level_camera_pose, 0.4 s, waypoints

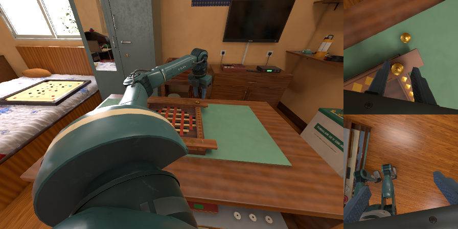R 427 88 -257, 0 100 0, 41 0 -91, 110. L 154 320 644, 17 97 16, 71 -1 -70, 37. Base. Head 66 35. Camera 1230, 0 57 82, 100 0 0
R607522186500600500541500409110 L538580411517597516571499430037 B500500500 E500500

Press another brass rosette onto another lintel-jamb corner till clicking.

L548583416509597521593500463037
